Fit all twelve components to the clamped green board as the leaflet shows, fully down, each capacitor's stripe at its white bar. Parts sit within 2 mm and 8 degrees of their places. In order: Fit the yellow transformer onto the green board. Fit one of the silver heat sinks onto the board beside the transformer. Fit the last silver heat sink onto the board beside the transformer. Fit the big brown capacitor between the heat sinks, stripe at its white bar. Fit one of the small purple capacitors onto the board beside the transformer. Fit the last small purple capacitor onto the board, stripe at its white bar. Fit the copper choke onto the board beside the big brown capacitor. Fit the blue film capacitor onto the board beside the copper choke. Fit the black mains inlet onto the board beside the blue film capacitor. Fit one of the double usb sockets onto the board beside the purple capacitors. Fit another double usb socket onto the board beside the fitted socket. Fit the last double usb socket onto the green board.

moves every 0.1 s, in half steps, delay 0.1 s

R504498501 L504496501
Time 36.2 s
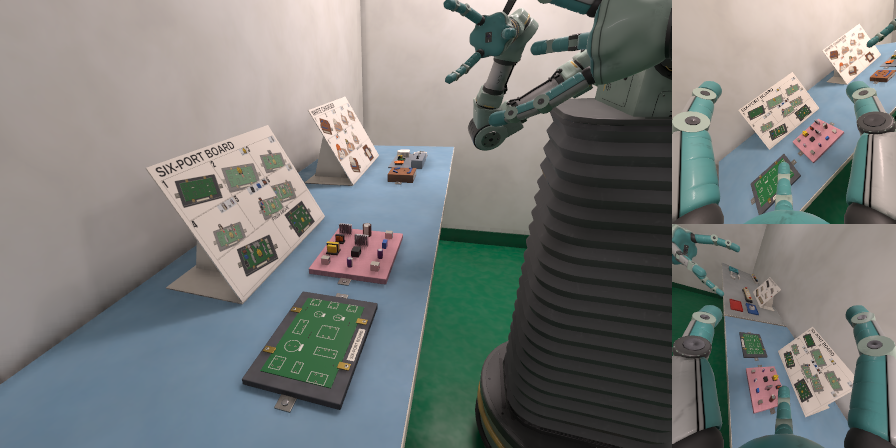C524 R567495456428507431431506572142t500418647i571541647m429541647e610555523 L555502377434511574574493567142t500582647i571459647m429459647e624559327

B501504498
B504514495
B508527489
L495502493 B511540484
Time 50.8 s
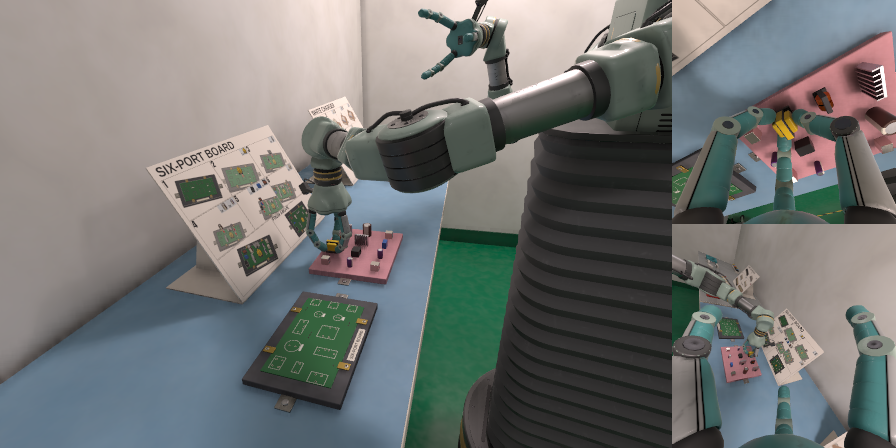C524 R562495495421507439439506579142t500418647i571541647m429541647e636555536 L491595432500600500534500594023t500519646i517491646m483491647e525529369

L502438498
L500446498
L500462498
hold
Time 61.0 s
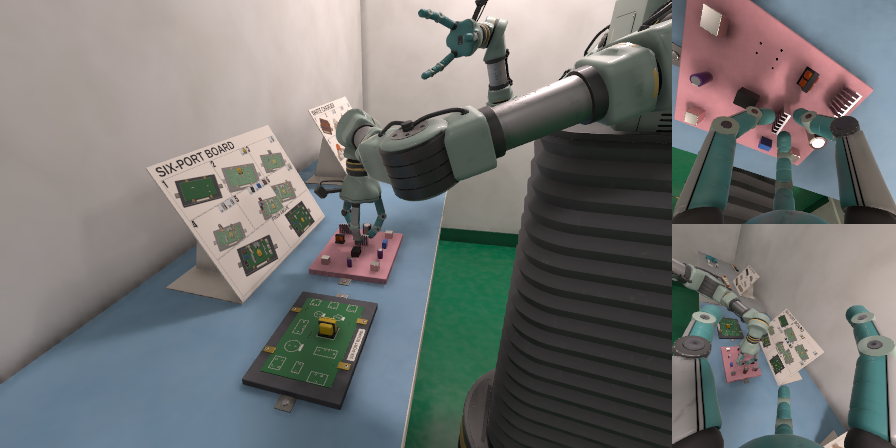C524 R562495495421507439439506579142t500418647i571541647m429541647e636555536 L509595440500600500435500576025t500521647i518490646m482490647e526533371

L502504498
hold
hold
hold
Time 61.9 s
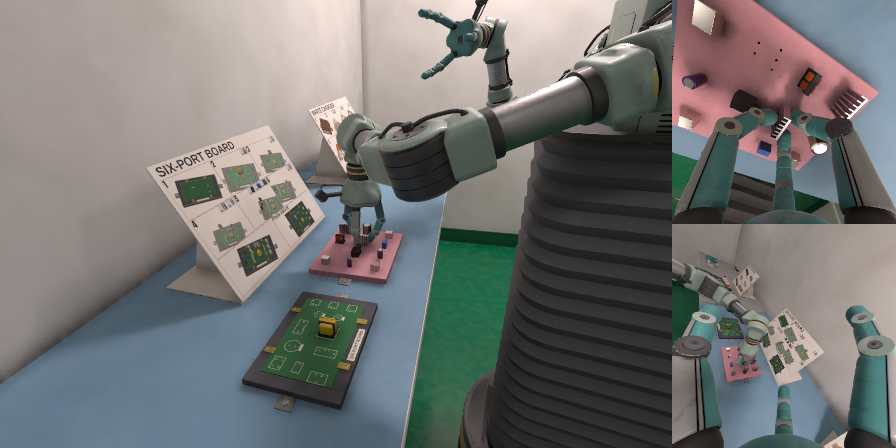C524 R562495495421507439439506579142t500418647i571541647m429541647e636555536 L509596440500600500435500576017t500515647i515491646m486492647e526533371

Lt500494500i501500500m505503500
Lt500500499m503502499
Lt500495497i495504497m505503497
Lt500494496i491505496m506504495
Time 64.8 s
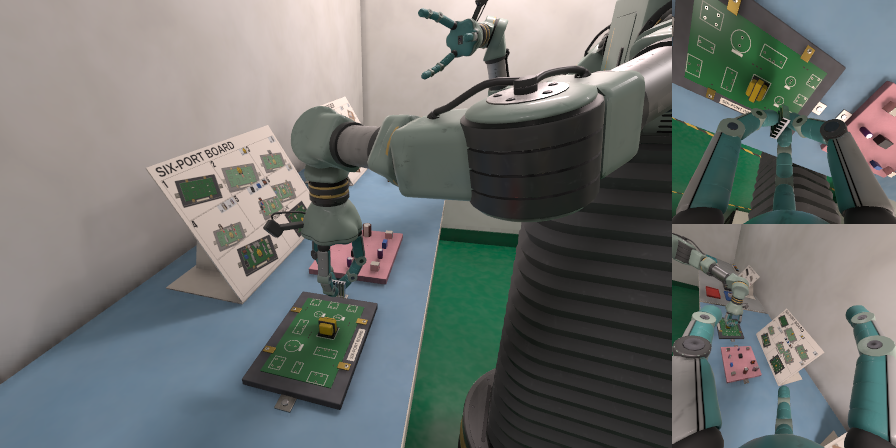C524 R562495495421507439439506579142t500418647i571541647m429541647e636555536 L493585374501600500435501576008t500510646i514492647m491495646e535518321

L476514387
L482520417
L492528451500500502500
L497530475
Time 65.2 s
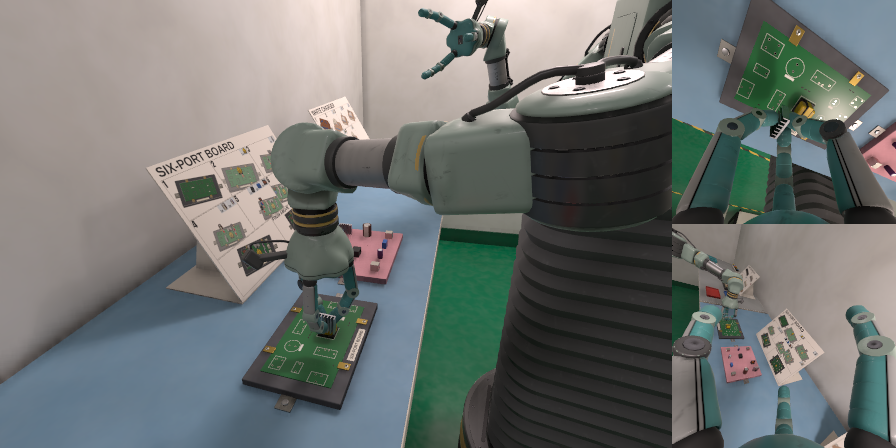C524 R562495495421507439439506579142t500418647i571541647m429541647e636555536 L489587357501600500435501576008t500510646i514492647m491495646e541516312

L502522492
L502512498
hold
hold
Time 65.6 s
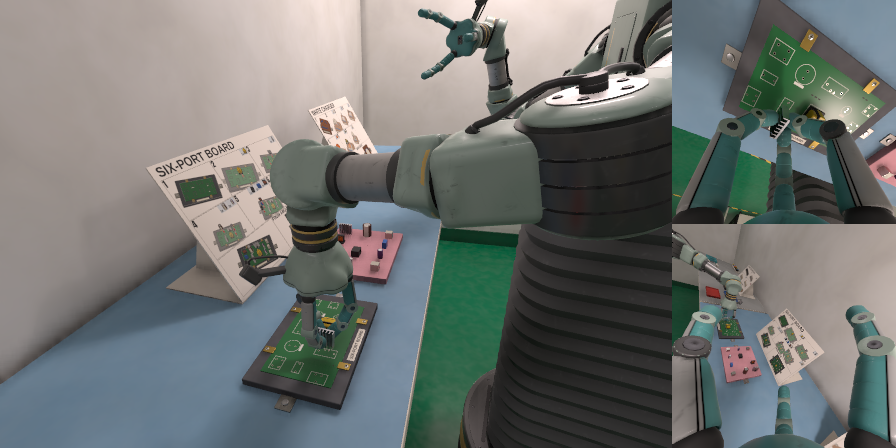C524 R562495495421507439439506579142t500418647i571541647m429541647e636555536 L488591355500600500435500576008t500510646i514492647m491495646e542517311

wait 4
L504496503
hold
hold
hold
L504508503500498500500
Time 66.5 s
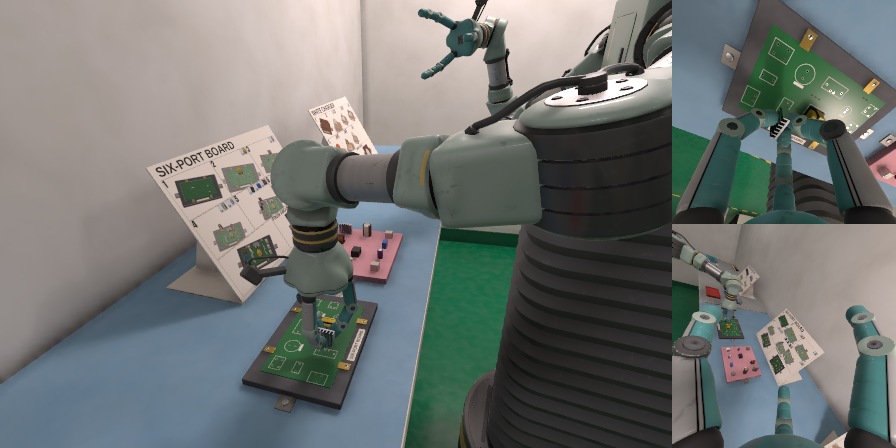C524 R562495495421507439439506579142t500418647i571541647m429541647e636555536 L488591355500600500435500576008t500510646i514492647m491495646e542518311

L503518505
L505522505
L505518505
L505512503
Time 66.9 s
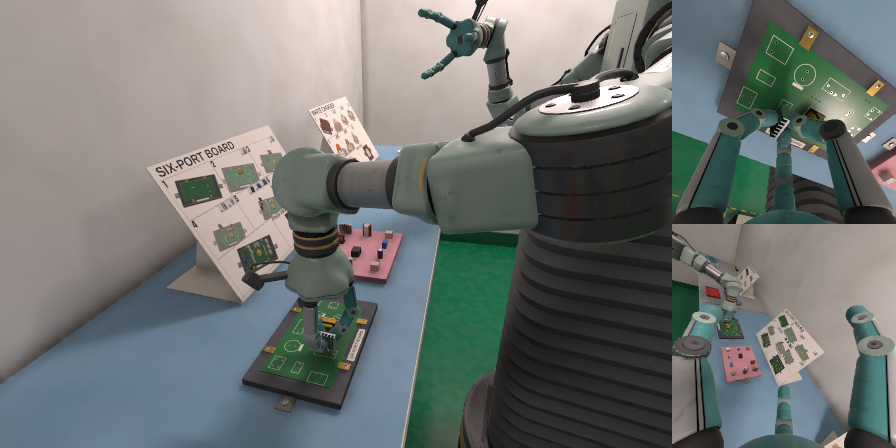C524 R562495495421507439439506579142t500418647i571541647m429541647e636555536 L489594356500600500434500575008t500510646i514492647m491495646e542519312

L506510501
hold
hold
hold
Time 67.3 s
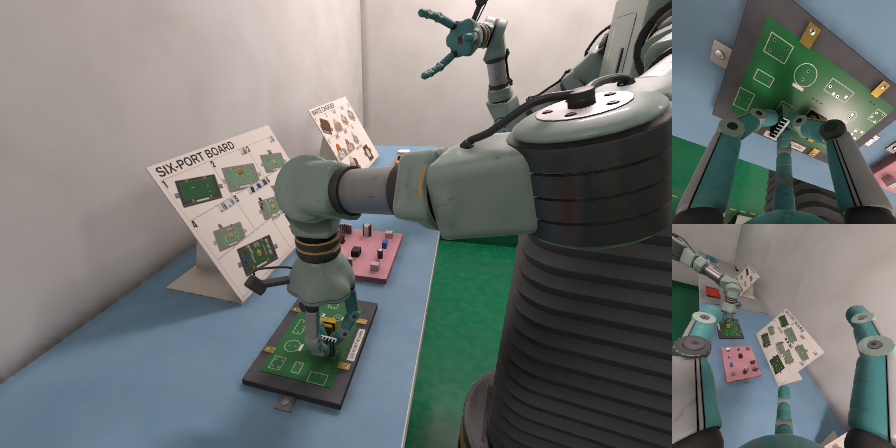C524 R562495495421507439439506579142t500418647i571541647m429541647e636555536 L489596356500600500434500575008t500510646i514492647m491495646e542520312

hold
hold
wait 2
L502500498
L502502498
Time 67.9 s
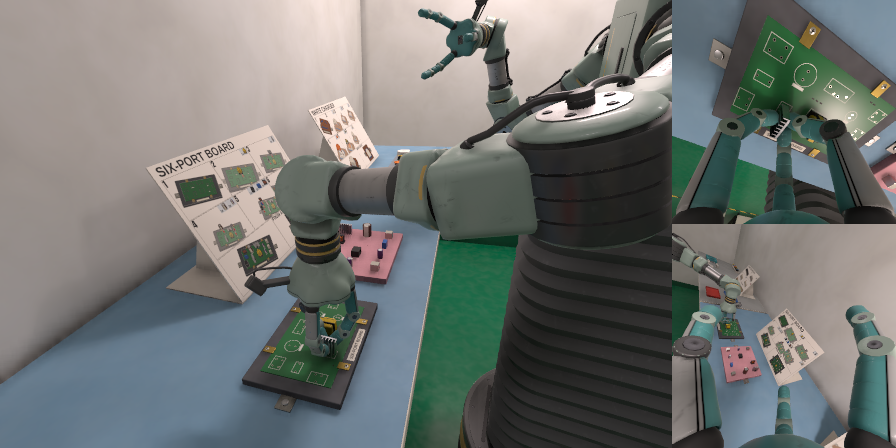C524 R562495495421507439439506579142t500418647i571541647m429541647e636555536 L489596356500600500434500575008t500510646i514492647m491495646e542520312

L502504498
Lt501497499i490506495m504499499
hold
hold
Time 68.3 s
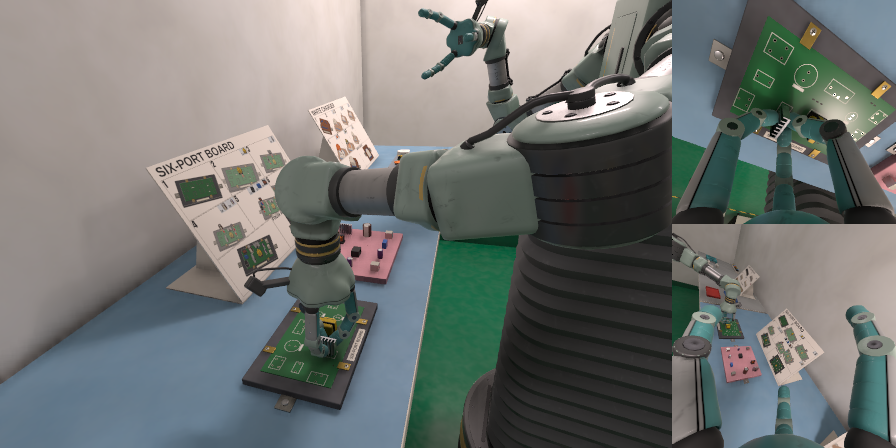C524 R562495495421507439439506579142t500418647i571541647m429541647e636555536 L489596356500600500434500575008t500510646i514492647m491495646e542520312

L504500501t500498499i495503498m502499500
L504496501t500499500i499500500m501500500
Lt500501500i501499500m499499500
Lt500503500i502499500m497498500
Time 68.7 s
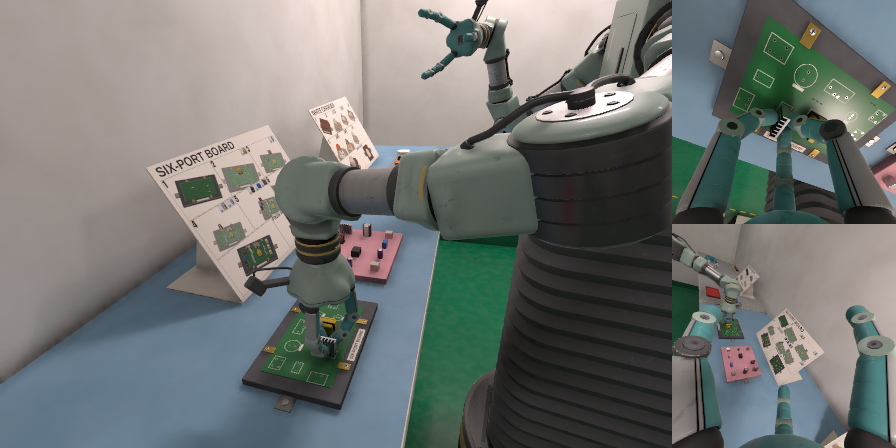C524 R562495495421507439439506579142t500418647i571541647m429541647e636555536 L489596356500600500434500575009t500510647i515492647m491495646e542520312

Lt500504499i503498499m496497500
Lt500509499i505497499m493495500
Lt500508500m493496500
L502494500i501499500m495497501
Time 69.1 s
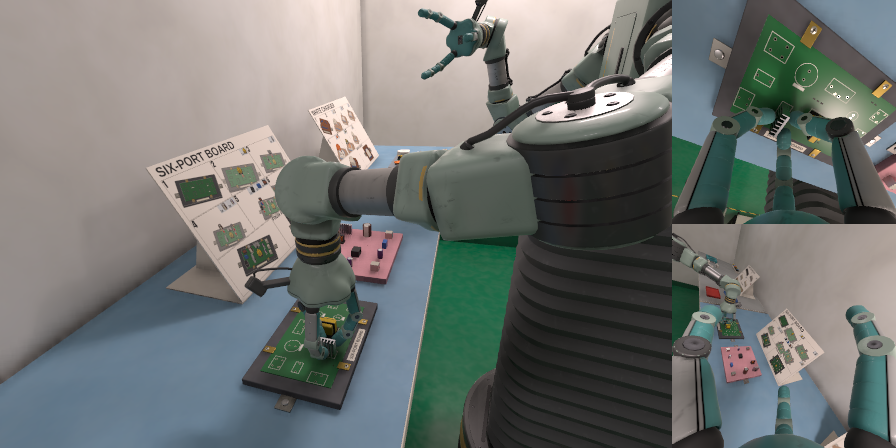C524 R562495495421507439439506579142t500418647i571541647m429541647e636555536 L489596356500600500434500575020t500517646i519489646m486492646e542520312

Li499501500
Li498501500
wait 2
L502486500
L502472500
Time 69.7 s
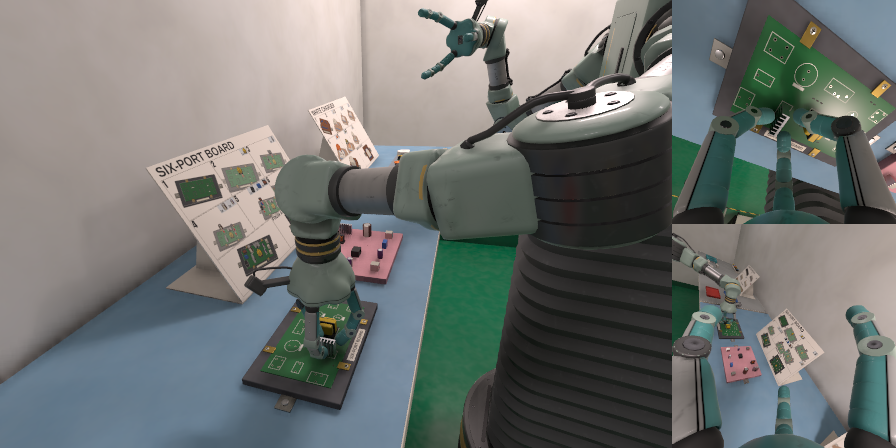C524 R562495495421507439439506579142t500418647i571541647m429541647e636555536 L489596356500600500434500575025t500521646i518490646m483490646e542520312

L502454500
L504442503
L505442517
L508450538
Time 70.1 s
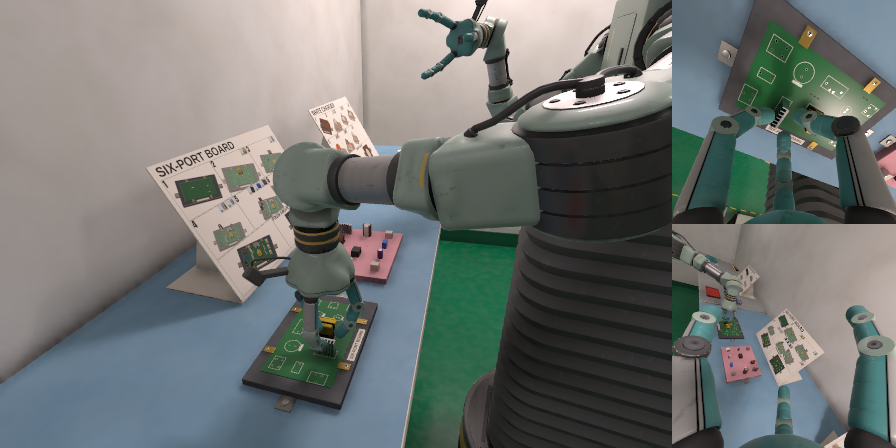C524 R562495495421507439439506579142t500418647i571541647m429541647e636555536 L489591356500600500434500575025t500521646i518490646m483490646e542517311

L511464576
L514476611
L515486634
L517492646
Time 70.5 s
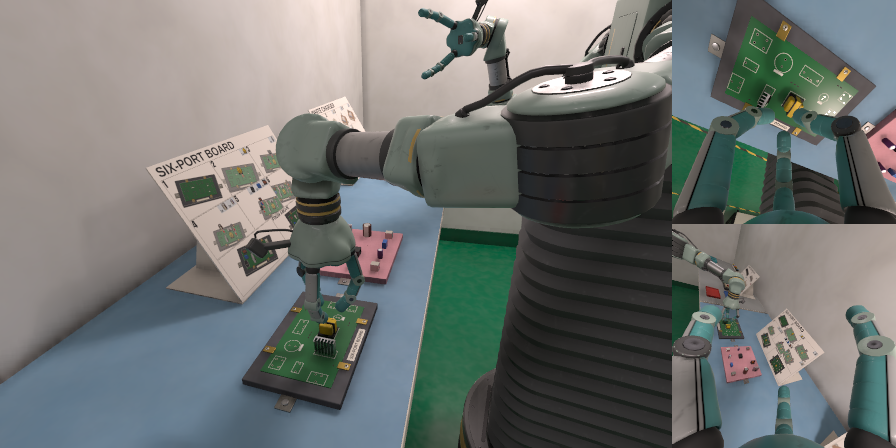C524 R562495495421507439439506579142t500418647i571541647m429541647e636555536 L490585365500600500434500575025t500521646i518490646m483490647e539516315

L518494649e449528602
L518496651
L520496649
L520498649
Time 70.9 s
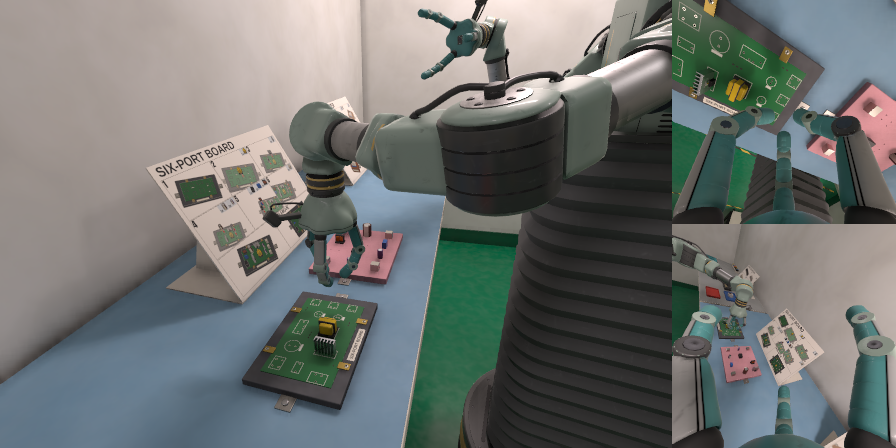C524 R562495495421507439439506579142t500418647i571541647m429541647e636554536 L492584387500600500434500575025t500521646i518490646m483490647e532520329

L518498649
L518498651
L518498651
L520496651
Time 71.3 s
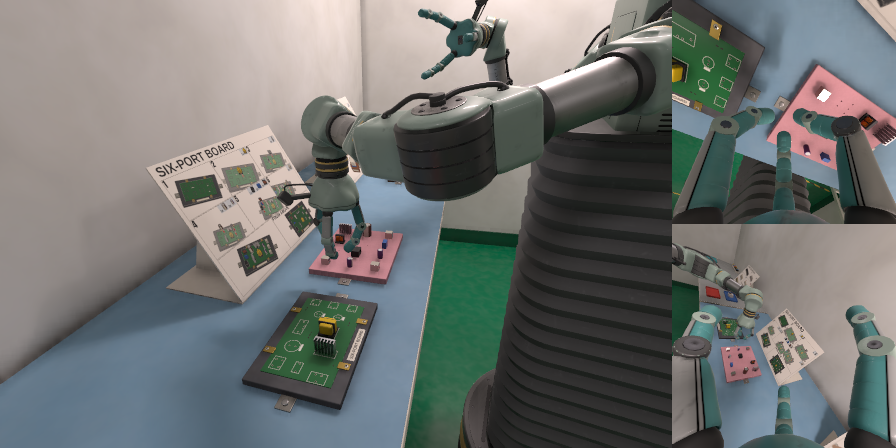C524 R562495495421507439439506579142t500418647i571541647m429541647e636555536 L495584410500600500434501575025t500521646i518490646m483490647e526522347

L518496649
L518498649
L519502647502502500500
L517506644e517510648
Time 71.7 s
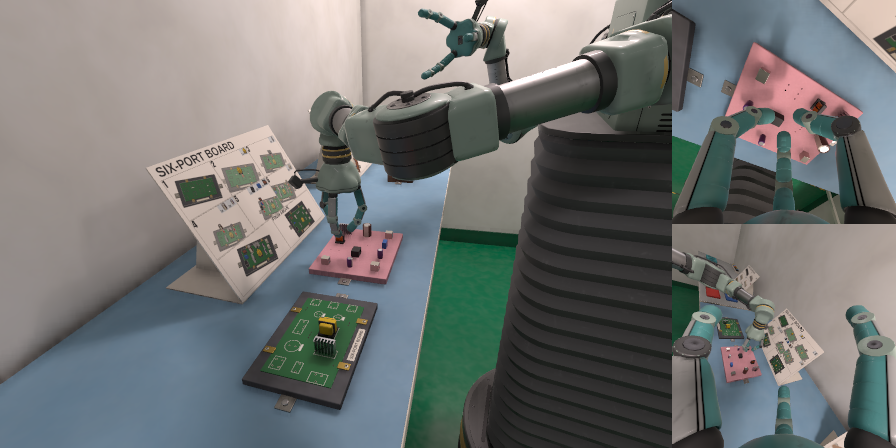C524 R562495495421507439439506579142t500418647i571541647m429541647e636554536 L497584433501600499434501575025t500521646i518490646m483490646e523523367

L516514620
L514520591
L510518553
hold
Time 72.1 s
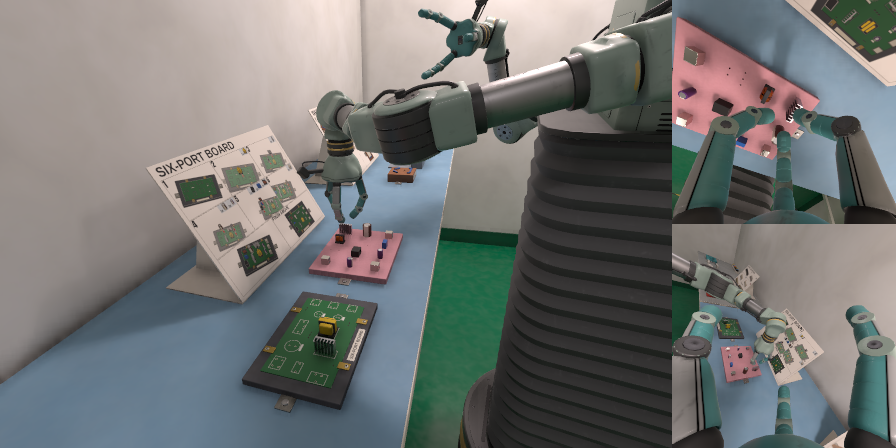C524 R562495496421507439439506579142t500418647i571541647m429541647e636554536 L499587454501600500435501576025t500521646i518490646m483490647e526525389

hold
L502498500
hold
hold
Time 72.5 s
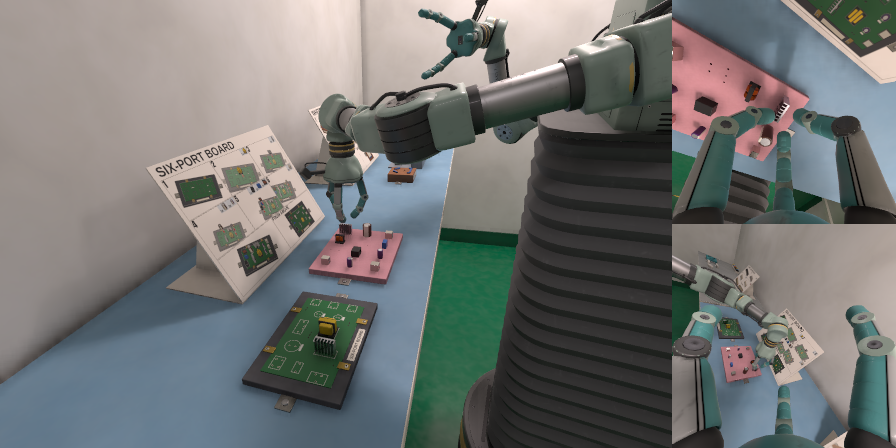C524 R562495495421507439439506579142t500418647i571541647m429541647e636554535 L500588456500600500435500576025t500521646i518490646m483490647e526525391

hold
hold
L501498496
L501498494
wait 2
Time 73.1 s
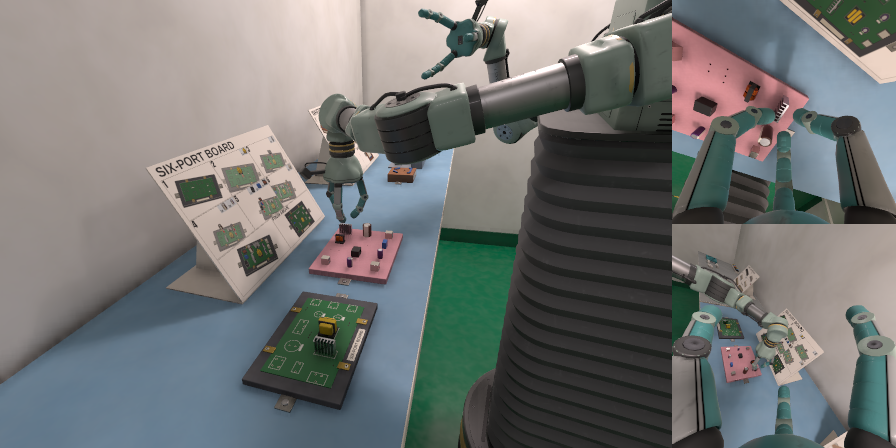C524 R562495495421507439439506579142t500418647i571541647m429541647e636554535 L500588456500600500435500576025t500521646i518490646m483490647e526525391

L501496496
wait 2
L503518496
L503538496
L503550496
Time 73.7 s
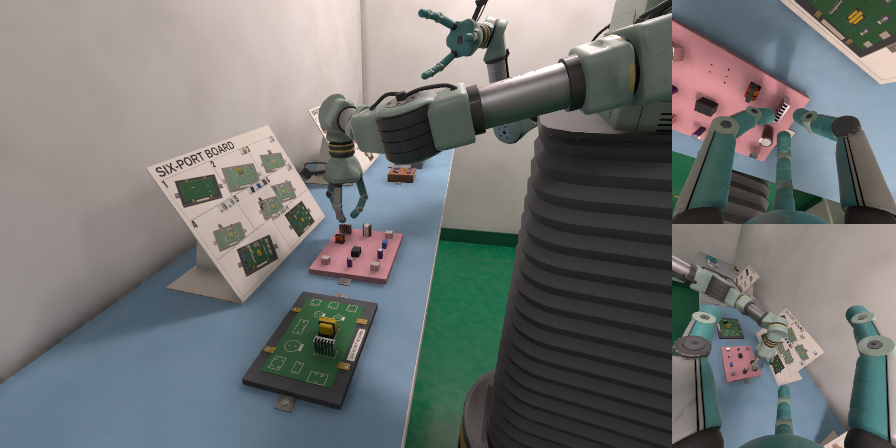C524 R562495495421507439439506579142t500418647i571541647m429541647e636554535 L500588456500600500435500576025t500521646i518490646m483490647e526525390

L502546498
L500530498
hold
hold
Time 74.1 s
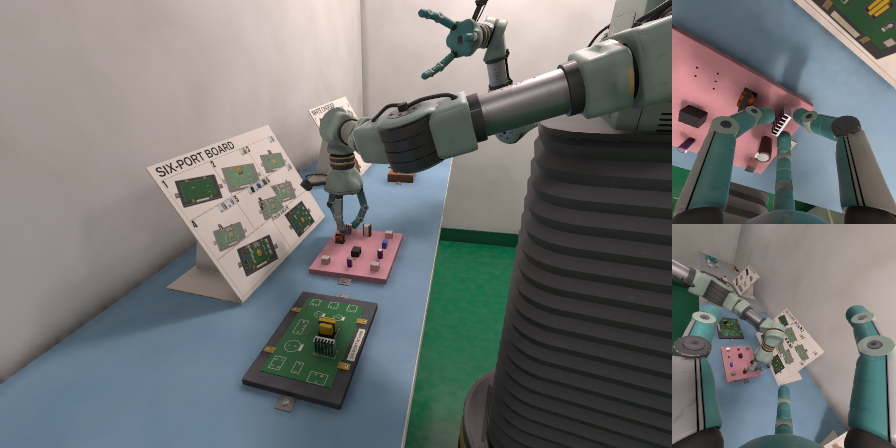C524 R562495495421507439439506579142t500418647i571541647m429541647e636554535 L500595456501600500435500576025t500521646i518490646m483490647e528529391

L503500496
hold
hold
Lt500497500i497502500m503502500
Lt500496500i496502500m504503500
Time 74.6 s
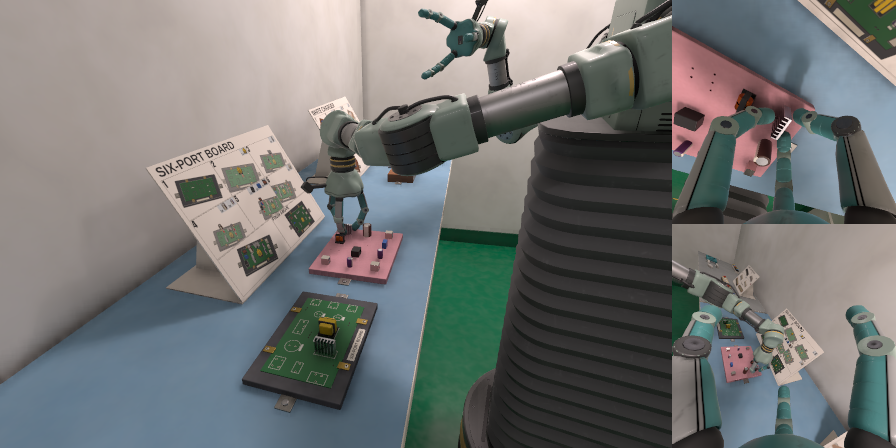C524 R562495495421507439439506579142t500418647i571541647m429541647e636554536 L500596456500600500435500576025t500521646i518490646m483490647e528530391

Lt500496500i496502500
Lt500496500i496502500m504503500
Lt500496500i496502500m504502500
Lt500496500i496502500m505502500
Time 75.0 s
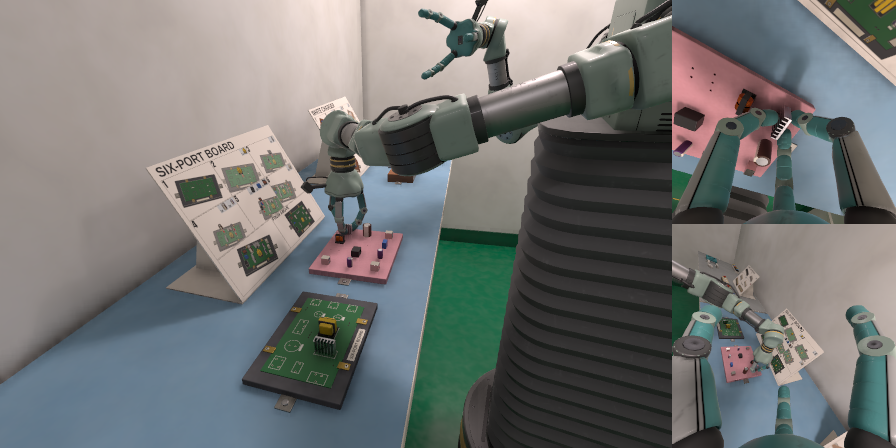C524 R562495495421507439439506579142t500418647i571541647m429541647e636554535 L500596456500600500435500576015t500516646i514492647m487493647e528530391

Lt500500501i500500499m505502500
Lt500501500i500500499m506503499
Lt500498499i496502498m504502498
Lt500494497i491505496m507504495
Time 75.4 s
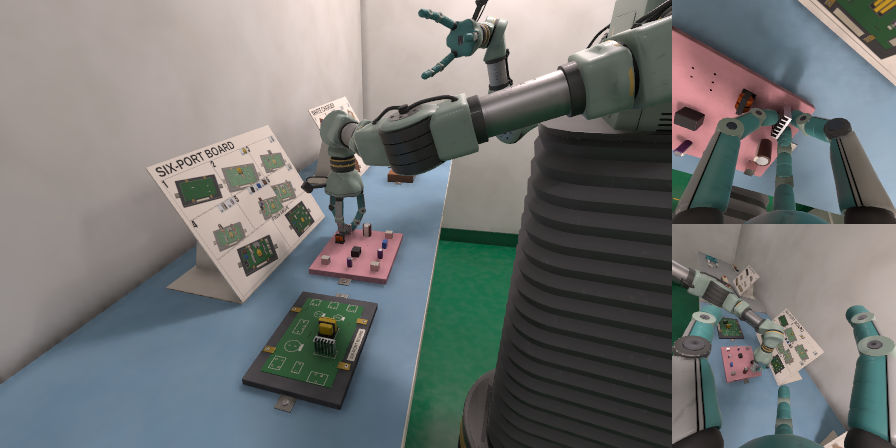C524 R562495495421507439439506579142t500418647i571541647m429541647e636554535 L500596456500600500435500576013t500515647i514492647m490495648e528530391

Lt500495498i493504497m505502496
Li493504497m506502496
Lt500496498i493504497
hold
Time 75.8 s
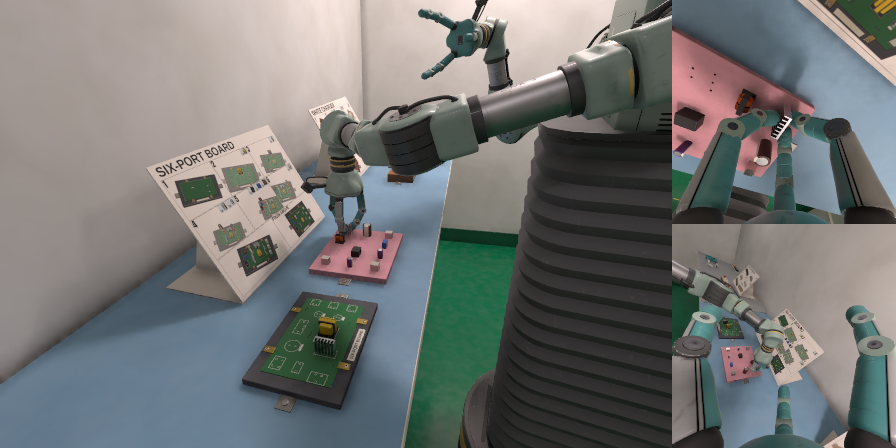C524 R562495495421507439439506579142t500418647i571541647m429541647e636554535 L500596456500600500435500576010t500513646i513493647m490495646e528530391

hold
L501488496
L501476496
L500456498
L501440496500502500500
L502440492500516500500
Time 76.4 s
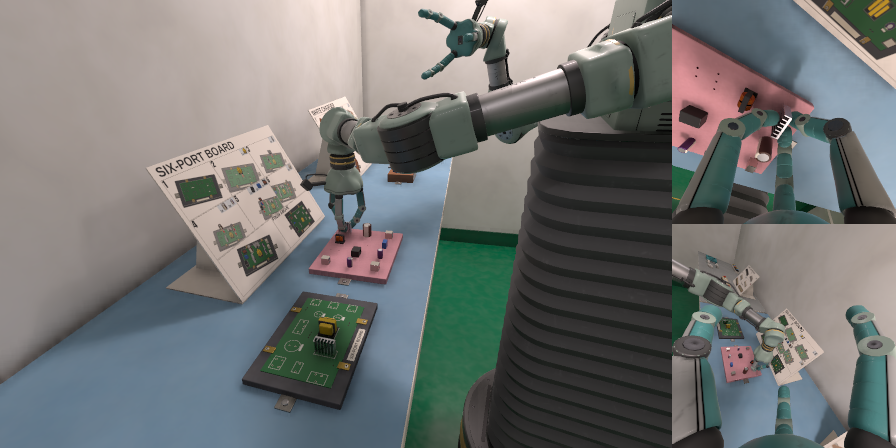C524 R562495495421507439439506579142t500418647i571541647m429541647e636554535 L500594456500600500435500576010t500513646i513493647m490495646e528529391

L500448482500532500500i492504496m505501498
L495464464500544500500
L489474445500550500500
L482484421500552500500
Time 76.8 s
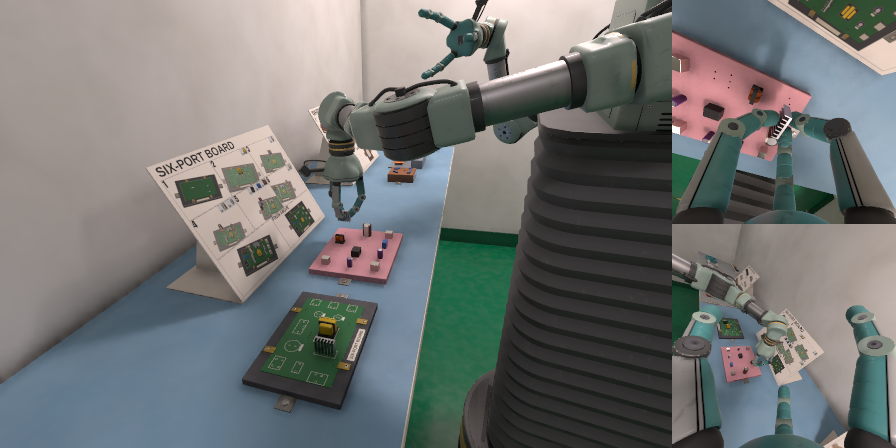C524 R562495495421507439439506579142t500418647i571541647m429541647e636554535 L499586454500600500445500583010t500513646i513492647m490495646e525523388

L475490401500554500500e487492416
L474494380500554500500
L470496369500554500500
L469498361500554500500
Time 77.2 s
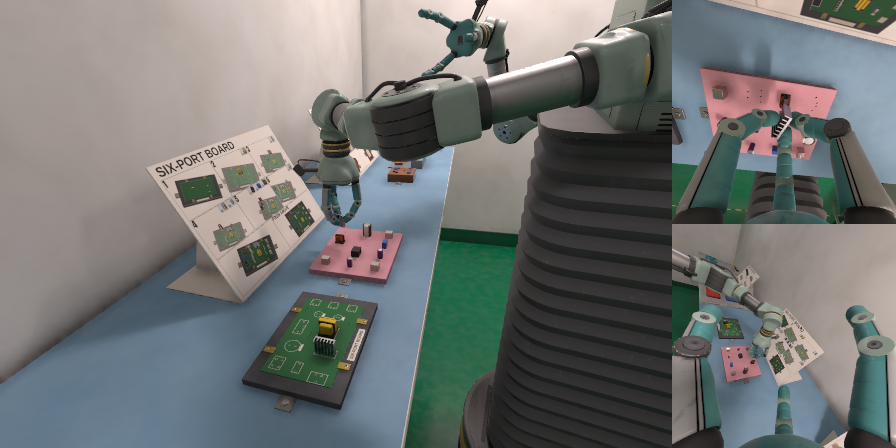C524 R562495495421507439439506579142t500418647i571541647m429541647e636554535 L496584441500600500470500595010t500513646i513492647m490495646e523521376

L468498359500554498500
L468498357500554498500i491505496m506501498
L468498357498554500500t500496499
L466496358500554500500i490505495
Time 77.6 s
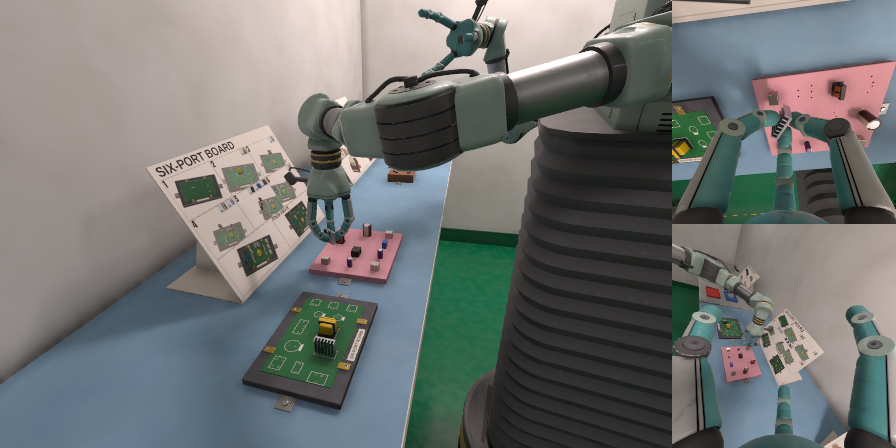C524 R562495495421507439439506579142t500418647i571541647m429541647e636554535 L491584420500600500498500600010t500513646i513492647m490495646e523518357

L468496359500554500500t500495498i489506495m508501497
L466496358500554500500i489506494
L468496359500554500500
L469498365500554500500
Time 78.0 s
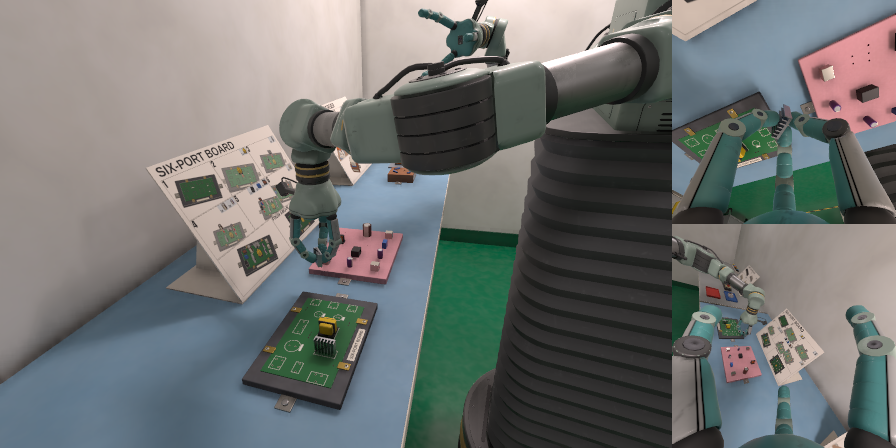C524 R562495495421507439439506579142t500418647i571541647m429541647e636554535 L485584399500600500526500597009t500512646i513492647m490495646e526515341

L471498374500554500500
L477502391500554500500
L482506410500554502500
L487512436500554502500
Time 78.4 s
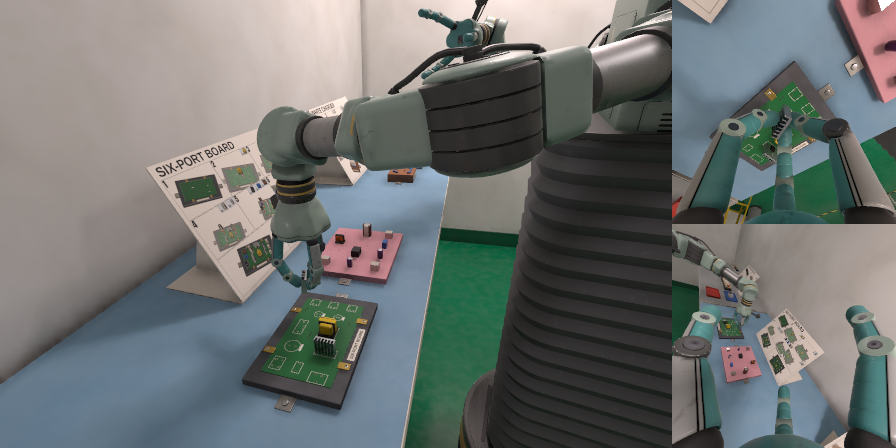C524 R562495495421507439439506579142t500418647i571541647m429541647e636554535 L480585379500600500552499585009t500512646i513492647m490495646e530512330

L491520455498550502500
L497528475498538500500
L498530487
L501524496500510500500
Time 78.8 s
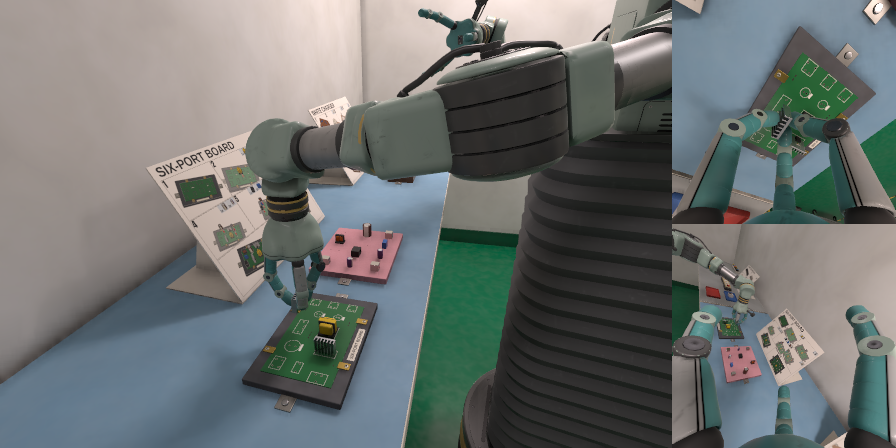C524 R562495495421507439439506579142t500418647i571541647m429541647e636554535 L478588370500600500573500569009t500512646i513492647m490495646e531512326

hold
hold
L504498501
hold
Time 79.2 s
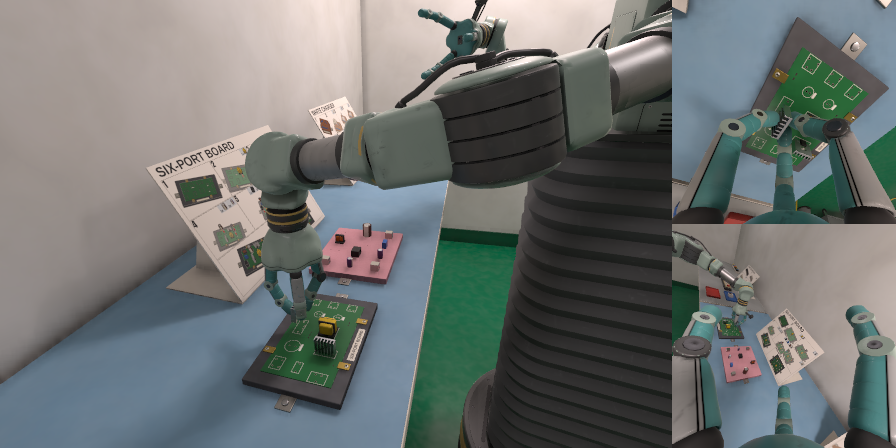C524 R562495495421507439439506579142t500418647i571541647m429541647e636554535 L478591370500600500576500565009t500512646i513492647m490495646e531514327

hold
hold
hold
hold
L504496503
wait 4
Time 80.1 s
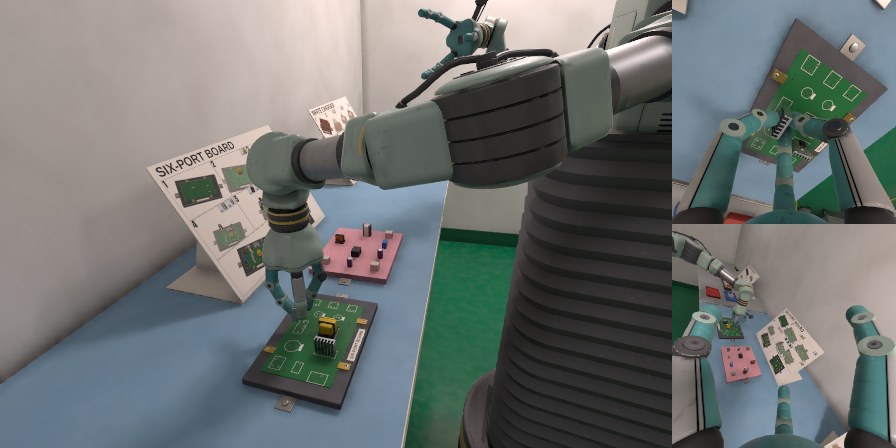C524 R562495495421507439439506579142t500418647i571541647m429541647e636554535 L478591370500600500576500565009t500512646i513492647m490495646e531514327

L504508501500502500500
L504518501
L504522499500504500500
L505520497
L503514496
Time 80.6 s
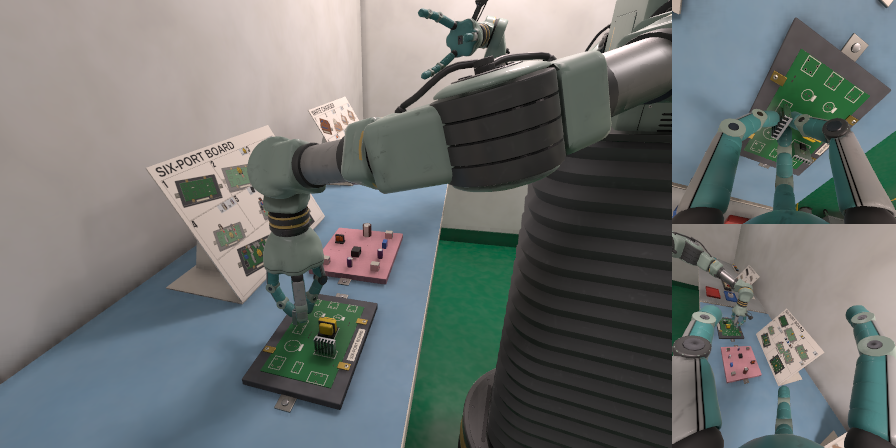C524 R562495495421507439439506579142t500418647i571541647m429541647e636554535 L478594370500600500576500565009t500512646i513492647m490495646e531515327

L503510496
hold
hold
hold
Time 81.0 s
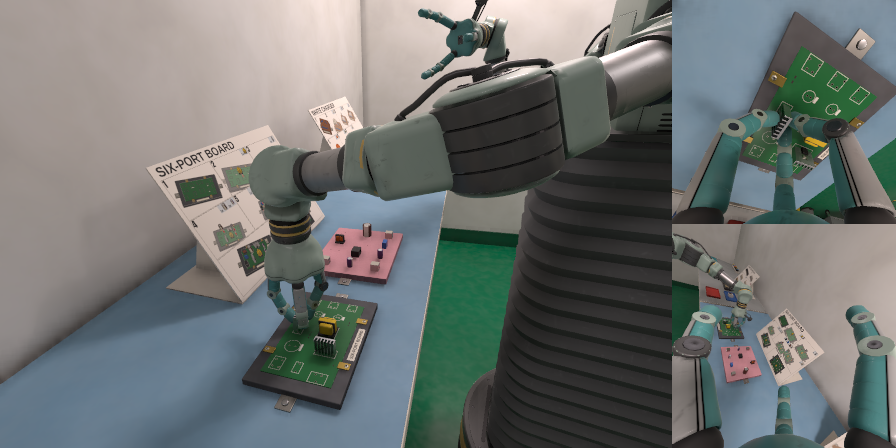C524 R562495495421507439439506579142t500418647i571541647m429541647e636554535 L478595370500600500577500564009t500512646i513492647m490495646e531516327

hold
L502500500
hold
L504502501t499496498i488506494m509501496
L504502501
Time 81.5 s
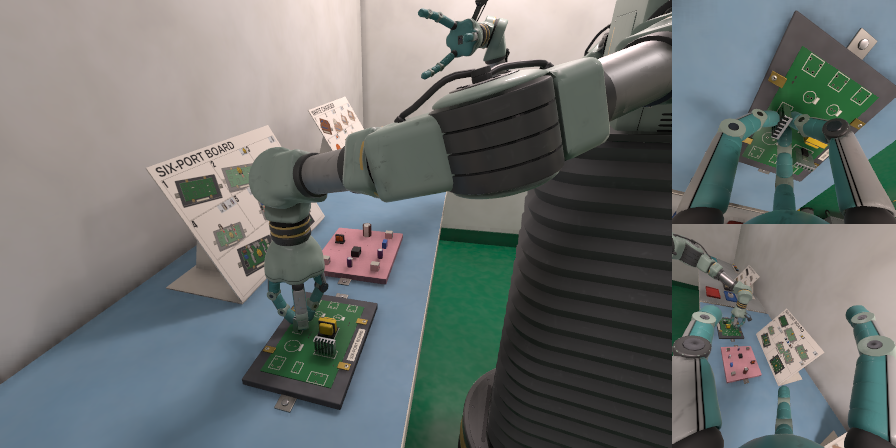C524 R562495495421507439439506579142t500418647i571541647m429541647e636554535 L478596370500600500577500564009t500512646i512492647m490495646e531516327

hold
Lt499497499i490506495m507500498
Lt499498499i491505495m506500498
Lt499497499i490506495
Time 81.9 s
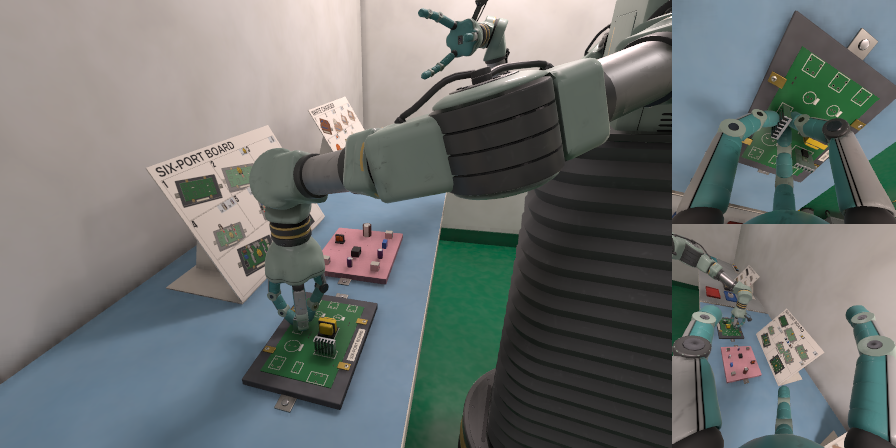C524 R562495495421507439439506579142t500418647i571541647m429541647e636554535 L478596370500600500577500564010t500512646i512492647m490495647e531516327

Lt499496498i489506494m509502496
Lt499496498i489507494
Lt499497499i491505496m507501497
L502498500t500499500i497502499m502500499
L502496500t500501500i501500500m499499500
Lt500502500i502499500m498499500
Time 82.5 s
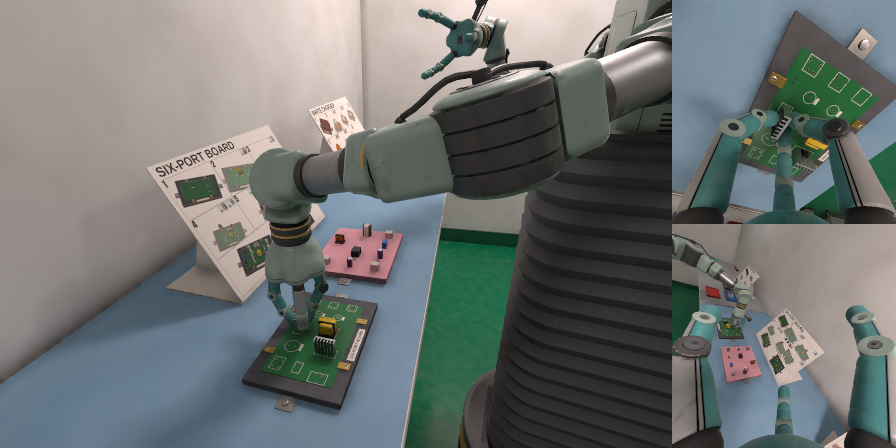C524 R562495495421507439439506579142t500418647i571541647m429541647e636554535 L478596370500600500577500564010t500512646i513492647m490495647e531516327

Lt500504500i503499499m497498500
Lt500505500i503498499m496498500
L502494498t500506500i505498499m493496500
Li502499500
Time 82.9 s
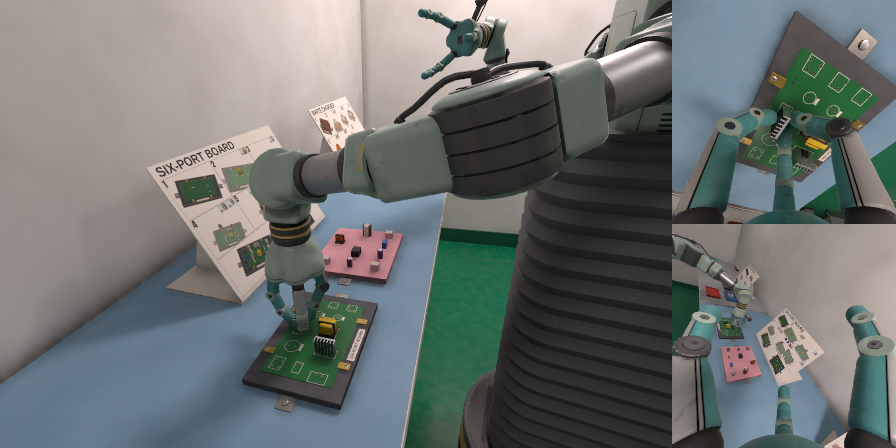C524 R562495495421507439439506579142t500418647i571541647m429541647e636555535 L478596370500600500577500564017t500516646i516490647m487493647e531516328

Lm496497500
L504496501
Lt500501500
L502496500t500503500i502499500m498499500
L502486500
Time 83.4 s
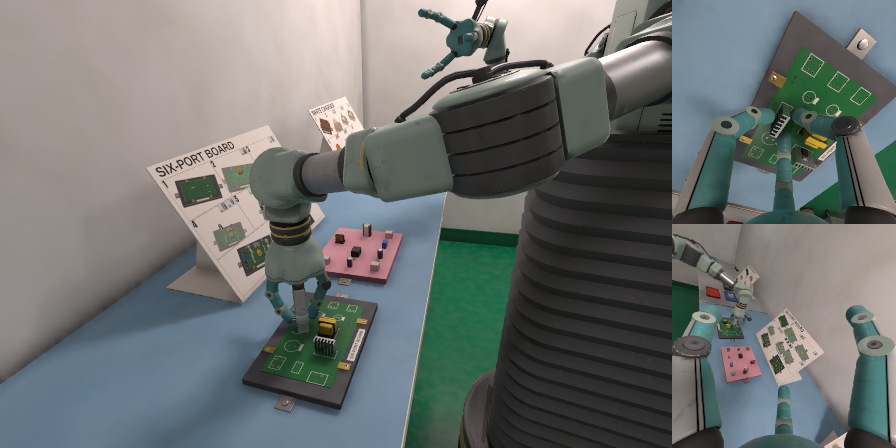C524 R562495495421507439439506579142t500418647i571541647m429541647e636554535 L479596370500600500577500564026t500520646i518489646m482489647e531516327

L502472500
L504454501
L504442503
L509442516
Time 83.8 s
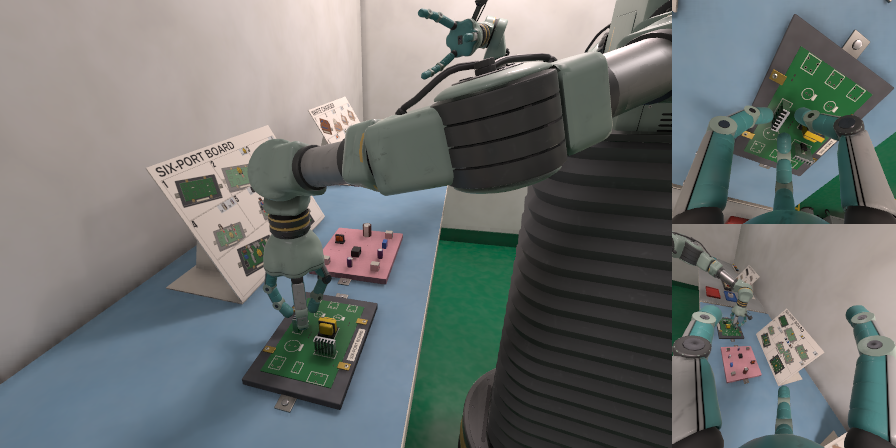C524 R562495495421507439439506579142t500418647i571541647m429541647e636554535 L478592370500600500577500564030t500523646i520488647m480489647e531515327

L517450534
L531462568
L545472601
L554480623
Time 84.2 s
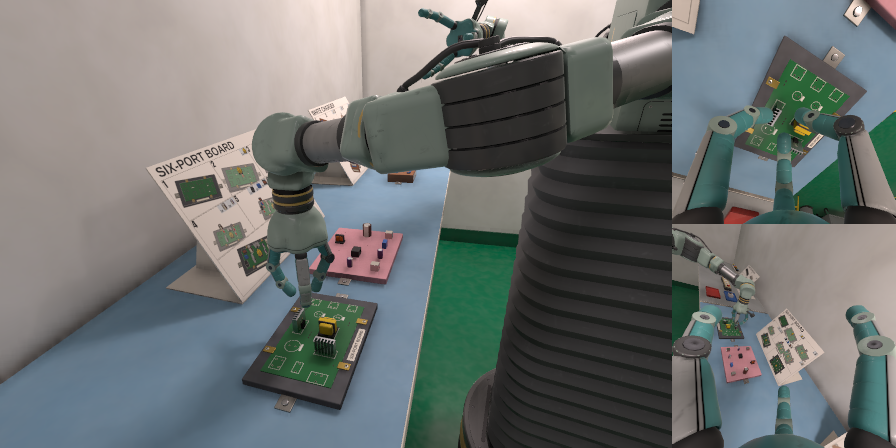C524 R562495495421507439439506579142t500418647i571541647m429541647e636554535 L481585376500600500577500564030t500523646i520488647m480489647e531511327

L560486635500498500500e471516570
L560490637e472518576
L562494637
L562494637
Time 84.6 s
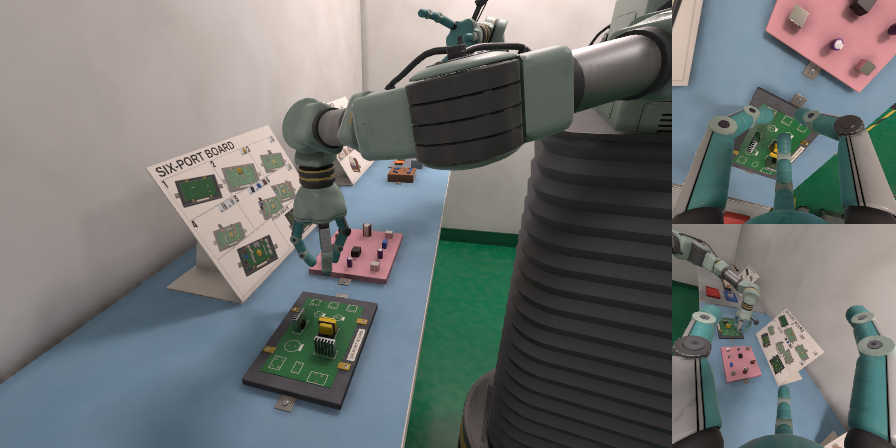C524 R562495495421507439439506579142t500418647i571541647m429541647e636555535 L489583396500600500576500565030t500523646i520488647m480489647e527512335

L562494637
L560494637
L560494637
L560494637
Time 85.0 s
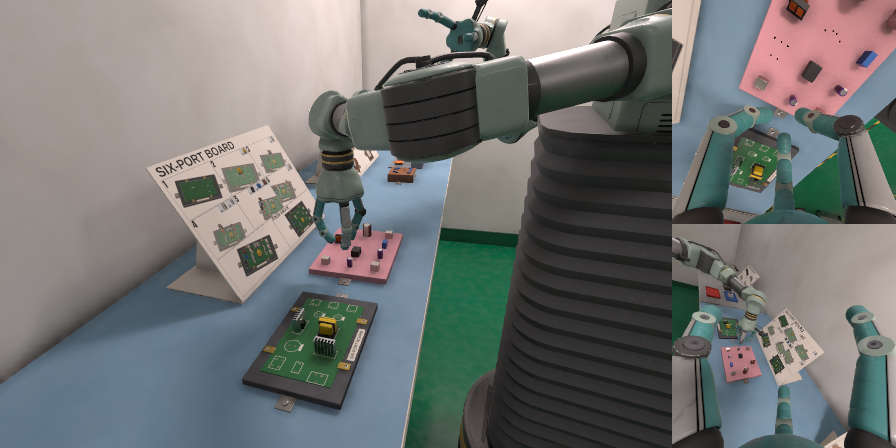C524 R562495495421507439439506579142t500418647i571541647m429541647e636554536 L498583417500600500576500565030t500523646i520488647m480489647e523514349

L562494637
L562498637
L559502632
L549512610
